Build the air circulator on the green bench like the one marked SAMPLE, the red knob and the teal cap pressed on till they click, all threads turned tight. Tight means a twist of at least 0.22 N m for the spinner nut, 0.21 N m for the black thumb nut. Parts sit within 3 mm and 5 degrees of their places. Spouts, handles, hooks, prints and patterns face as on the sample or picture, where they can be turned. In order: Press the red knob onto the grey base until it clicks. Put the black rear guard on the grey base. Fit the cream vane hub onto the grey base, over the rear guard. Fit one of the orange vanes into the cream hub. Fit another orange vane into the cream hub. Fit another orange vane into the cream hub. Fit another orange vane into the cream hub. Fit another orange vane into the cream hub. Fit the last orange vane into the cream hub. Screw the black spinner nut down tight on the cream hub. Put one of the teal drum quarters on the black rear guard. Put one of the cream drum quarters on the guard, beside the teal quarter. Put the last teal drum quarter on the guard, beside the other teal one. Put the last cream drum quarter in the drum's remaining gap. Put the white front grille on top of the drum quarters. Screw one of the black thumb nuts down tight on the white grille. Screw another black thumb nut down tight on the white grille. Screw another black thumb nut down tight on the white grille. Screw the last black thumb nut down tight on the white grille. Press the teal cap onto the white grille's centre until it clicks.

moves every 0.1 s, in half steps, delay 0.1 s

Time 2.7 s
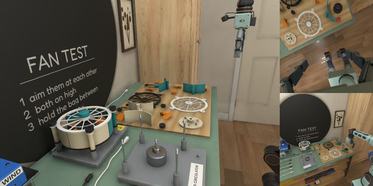C521 R617543471500600500552500585138e700473445

hold
B503502502
B512506506
B524511511
B536516517
B544520521
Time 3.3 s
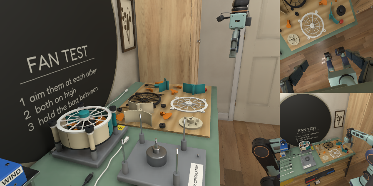C521 R603543468500600500549500587138e690473445

B551524525
B555527527
B556527527
B554526526
B550524525
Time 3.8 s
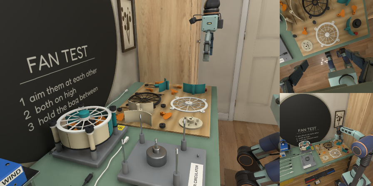C521 R567543459500600500540500592138e657473445

B543520522
B533516516
B524511511
B512505506
hold
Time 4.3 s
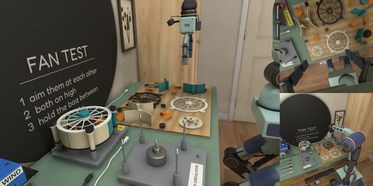C521 R551544453500600500535500594138e637473443

hold
hold
hold
hold
R503490507500502500460
R511484516500506500460
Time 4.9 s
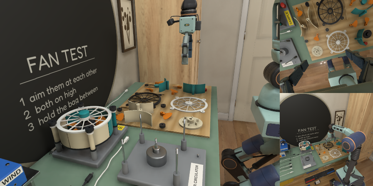C521 R551543453500600500535500594138e638473443

R526490542500514500460
R541504564500522500460
R550518579500528500460
R554528584500530500460
R554536584500528500460
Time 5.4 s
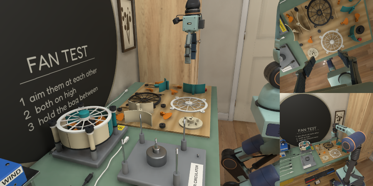C521 R561544468500600500552501585077e646472442

R553540583501528498473
R553542583503530499500
R552544580503530499500
R551546578501528498500
R549548578501526498500
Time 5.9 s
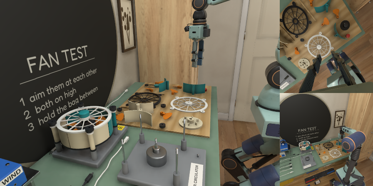C521 R576556491500600500574501568043e648472443

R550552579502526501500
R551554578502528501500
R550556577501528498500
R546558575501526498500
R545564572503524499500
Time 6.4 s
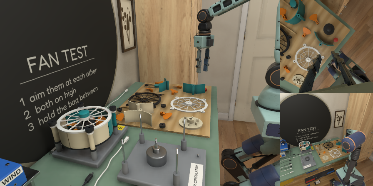C521 R590571512500600499589501546043e642473450

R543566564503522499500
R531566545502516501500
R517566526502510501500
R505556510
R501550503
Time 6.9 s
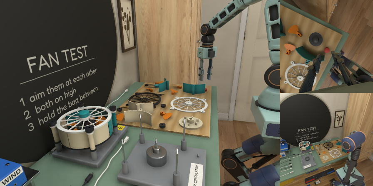C521 R598590525500600500595500532043e634475459

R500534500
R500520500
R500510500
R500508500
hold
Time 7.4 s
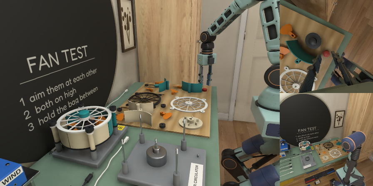C521 R599596525500600500595500532043e632476461

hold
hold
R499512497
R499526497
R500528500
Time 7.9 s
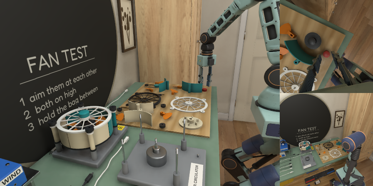C521 R598599525500600500595500532043e631477462

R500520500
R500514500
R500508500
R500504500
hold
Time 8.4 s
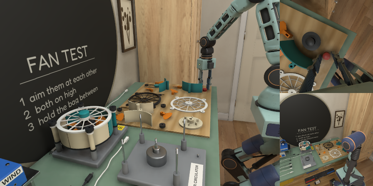C521 R598602525500600500595500532043e629478464

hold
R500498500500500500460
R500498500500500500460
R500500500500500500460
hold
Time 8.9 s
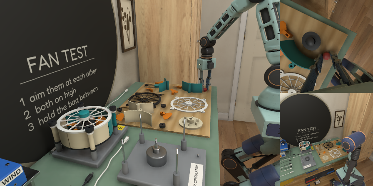C521 R598602525500600500595500532029e629478464

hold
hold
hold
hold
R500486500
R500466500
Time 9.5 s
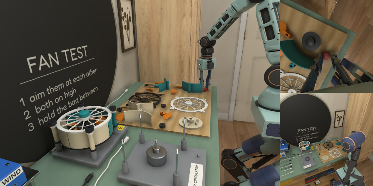C521 R598601525500600500595500532029e630477463

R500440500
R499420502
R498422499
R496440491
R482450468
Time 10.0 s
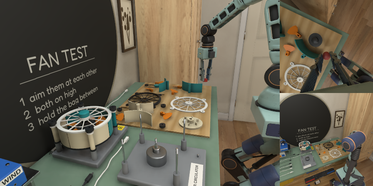C521 R598583524499600501595500532029e637474456

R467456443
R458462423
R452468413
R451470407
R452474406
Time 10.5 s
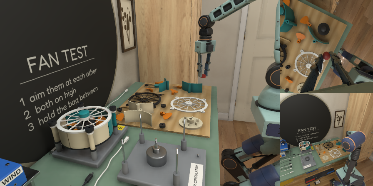C521 R585572501500600501595500532029e646473446

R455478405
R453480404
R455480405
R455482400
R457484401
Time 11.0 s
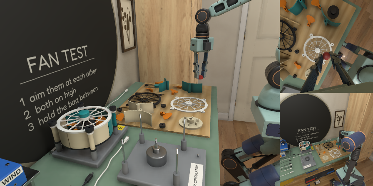C521 R574567477500600501595500532029e650472441

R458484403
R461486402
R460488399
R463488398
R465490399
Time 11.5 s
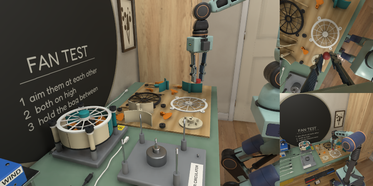C521 R562563447500600501595499532029e647472440

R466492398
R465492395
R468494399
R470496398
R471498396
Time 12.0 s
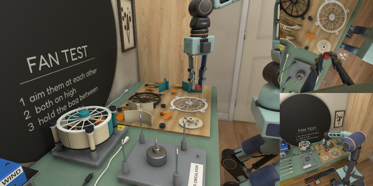C521 R553561421500600501595499532029e636473440

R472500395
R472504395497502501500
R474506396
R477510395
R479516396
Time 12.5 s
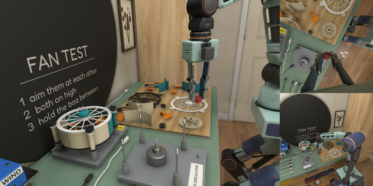C521 R545563389500600501595499531029e620478435

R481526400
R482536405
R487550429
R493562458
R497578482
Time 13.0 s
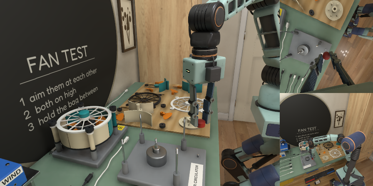C521 R542574371500600501595500531029e606485426

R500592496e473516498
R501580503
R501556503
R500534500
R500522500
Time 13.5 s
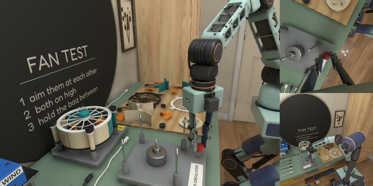C521 R541593370500600500595500531029e600489425

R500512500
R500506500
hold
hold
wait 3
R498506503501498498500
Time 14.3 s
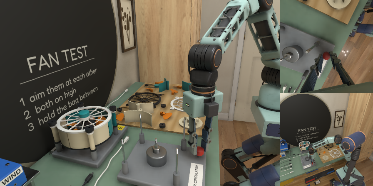C521 R542594370500600500595500531029e600489425

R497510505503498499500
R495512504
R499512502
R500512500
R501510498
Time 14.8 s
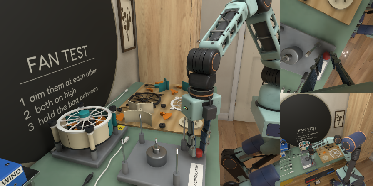C521 R541597371500600502595499532029e598490424

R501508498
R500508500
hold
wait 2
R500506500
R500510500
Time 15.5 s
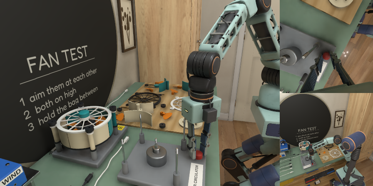C521 R541599371500600501595500532029e598491424

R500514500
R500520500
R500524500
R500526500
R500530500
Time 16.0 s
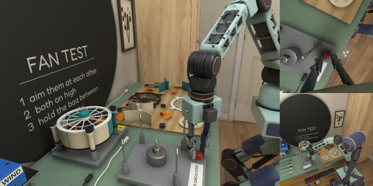C521 R541599371499600501595500532029e598491423

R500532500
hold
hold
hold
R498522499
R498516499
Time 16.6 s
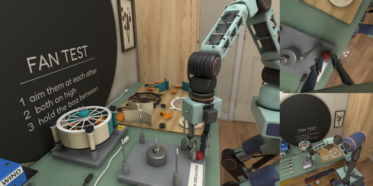C521 R541599371500600501595500532029e598491423

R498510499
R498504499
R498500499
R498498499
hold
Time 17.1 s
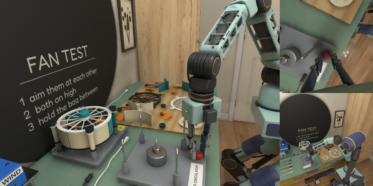C521 R541599371500600501595500532029e598491424

hold
R498498499500500500512
hold
hold
hold
R502492501
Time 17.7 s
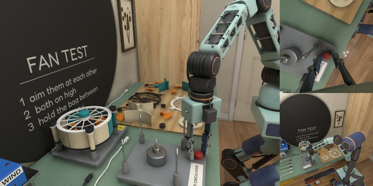C521 R541599371500600501595500532041e598491423

R502478501
R500452500
R498424499
R499402502
R500392500
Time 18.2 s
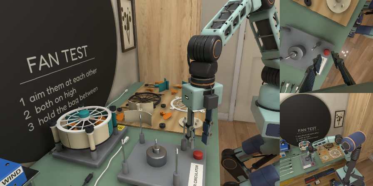C521 R541583371500600501595500532041e603487425

R500398500501500498484
R500414500
R496436514501498498500
R493454535500496500500
R485470563500492500500
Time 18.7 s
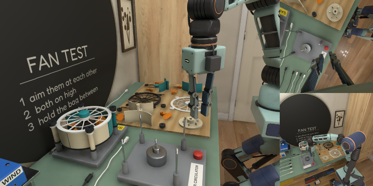C521 R540560376500600501594500534025e608484428

R481482589503488499500
R479492604503486499500e515488542
R479496609501486498500
R479500609501486498500
R479502609503486499500
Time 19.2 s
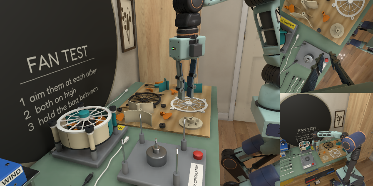C521 R535558405501600502589498546025e613480438

R479504609503486499500
R479506609503486499500
R478508606503486499500
R479508609503486499500
R479510609501488498500
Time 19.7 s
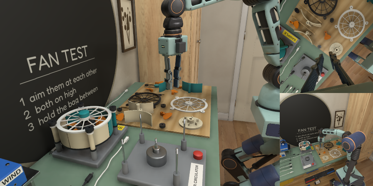C521 R529560435501600503582497558025e614480446

R479510609501488498500
R479514609503486499500
R479514609502486501500
R478514606502486501500
R479516609503486499500
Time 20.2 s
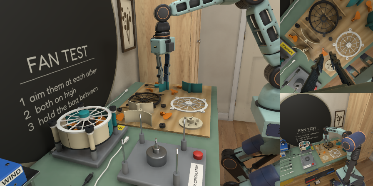C521 R523564465501600504573496568025e610483454

R480518607503486499500
R480518607503486499500
R480520607503486499500
R480524607503486499500e471534552
R481526605502488501500
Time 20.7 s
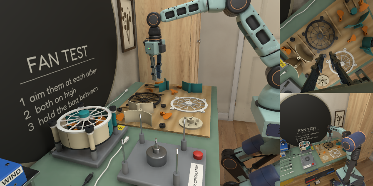C521 R519569491502600506564494576025e601491467

R479528604500488500500
R480532600503488499500
R483540586503488499500
R489546561502492501500
R494554529
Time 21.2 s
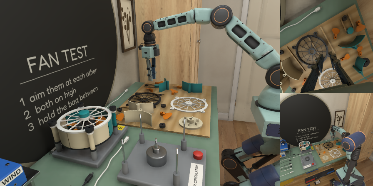C521 R514580517502600506556494583025e593503479

R498560508
R500562500
R501554498
R501536498
R500520500
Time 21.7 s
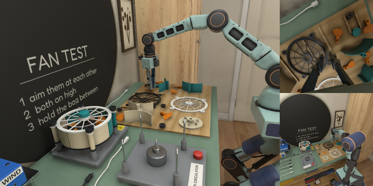C521 R514593517502600506556493583025e592505481

R500512500
R500506500
hold
hold
hold
R500512500
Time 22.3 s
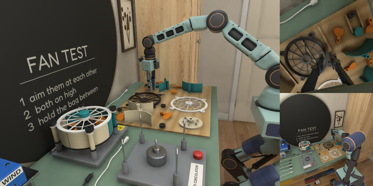C521 R514595517502600507556493583025e592506481

R500524500
R500528500
R500522500
R500514500500498500500
R500506500
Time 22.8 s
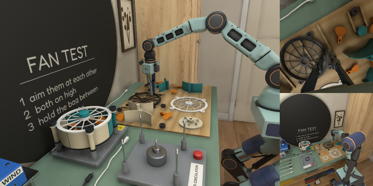C521 R514601517502600507555493583025e591507481

hold
R500500500
R500500500500500500475
hold
hold
hold
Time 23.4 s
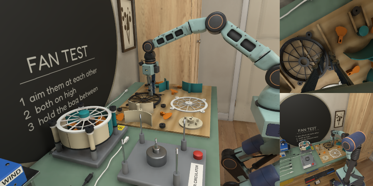C521 R514601517502600507555493583012e591507481

hold
hold
hold
hold
R500486500
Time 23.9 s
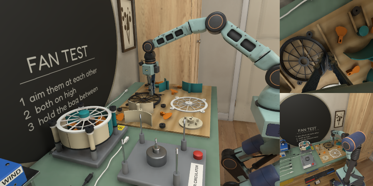C521 R514601517502600507555493583011e591507481

R499466497
R500438493
R501418482
R501412459498500499500
R503420437
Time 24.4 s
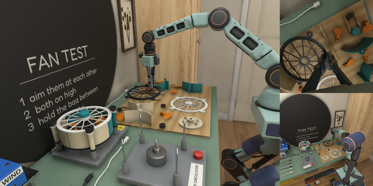C521 R514584512502600506555494583011e594502477

R505434419
R506444408497502501500
R506454405e522468467
R505460403
R505466398
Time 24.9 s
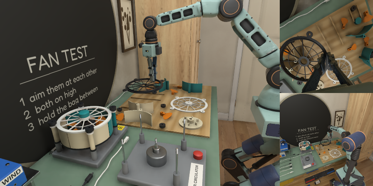C521 R516569487502600506556494583011e600492466

R506470396497500501500
R506474396
R506478396496500500500
R506482394
R506482394
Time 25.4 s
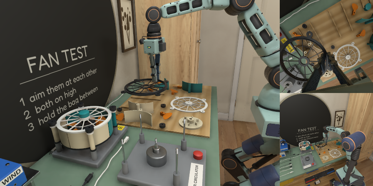C521 R517562458501600504556496583011e603487455

R506486394497500501500
R507488392
R507490395497500501500
R506494394
R507498392497500501500
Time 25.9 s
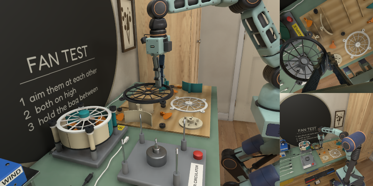C521 R518559429501600503556497583011e603486446

R507500392496500502500
R506502394e486508473
R507506392
R506514396497500501500
R507520404
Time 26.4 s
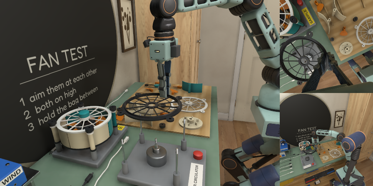C521 R520561397500600502556499583011e599488436

R504526428
R502530454497500501500
R501526482
R500518496
R500510500
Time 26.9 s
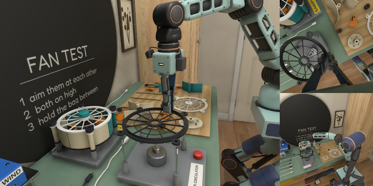C521 R521568388500600501556500583011e596491432

R499506502
hold
hold
hold
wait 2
R501506498499498502500
